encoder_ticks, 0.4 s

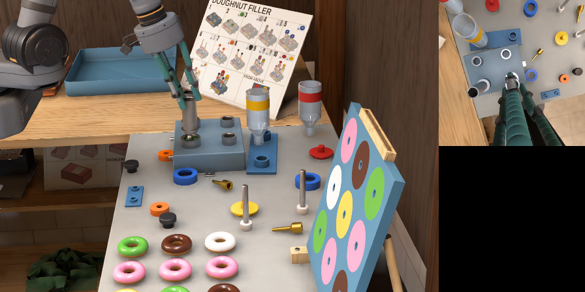R joints 22 -62 15 133 -40 25 34, 498 110 170, 31 0 -95, 47 -87 16, 33. Torso joints 802. Camera 553 -1496 764, 1 91 -41, 100 -3 -4
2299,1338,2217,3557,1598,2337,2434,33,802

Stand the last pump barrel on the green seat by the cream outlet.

2302,1338,2241,3556,1582,2316,2462,25,802
